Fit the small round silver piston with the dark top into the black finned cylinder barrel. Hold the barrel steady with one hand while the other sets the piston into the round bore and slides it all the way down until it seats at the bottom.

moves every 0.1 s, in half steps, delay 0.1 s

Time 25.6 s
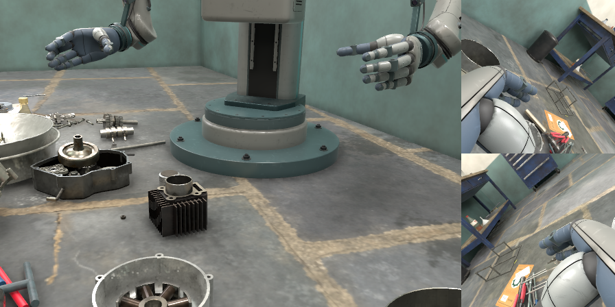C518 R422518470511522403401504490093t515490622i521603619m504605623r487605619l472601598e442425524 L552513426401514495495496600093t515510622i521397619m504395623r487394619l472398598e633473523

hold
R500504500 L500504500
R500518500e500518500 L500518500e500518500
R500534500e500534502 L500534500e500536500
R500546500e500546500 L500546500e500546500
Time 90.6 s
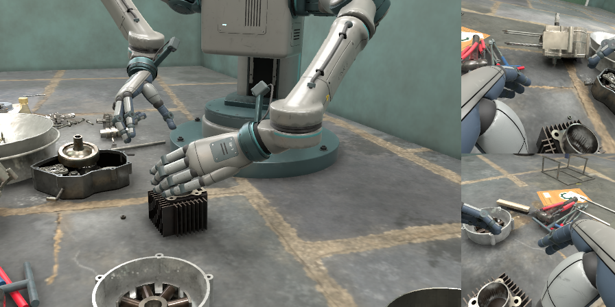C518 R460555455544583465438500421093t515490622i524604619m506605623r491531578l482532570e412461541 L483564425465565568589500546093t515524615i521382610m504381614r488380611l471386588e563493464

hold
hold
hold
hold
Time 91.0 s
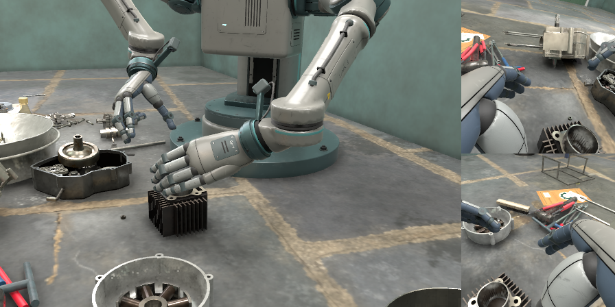C518 R460556455544583465438500421093t515490622i524604619m506605623r491531578l482532570e412461541 L483564425465565568589500545093t514524615i521382610m504381614r488380611l471386588e563492464

hold
hold
hold
hold
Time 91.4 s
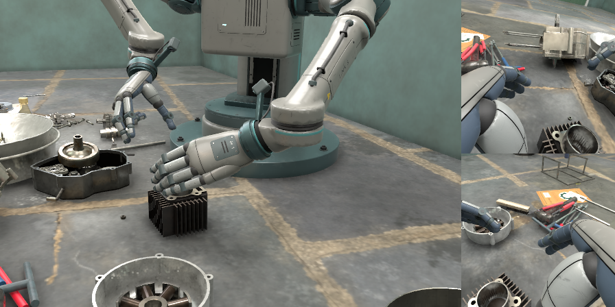C518 R460556455544583465438500421093t515490622i524604619m506605623r491531578l482532570e412461541 L483564425465565568589500546093t514524615i521382610m504381614r488380611l471386588e563492464

done
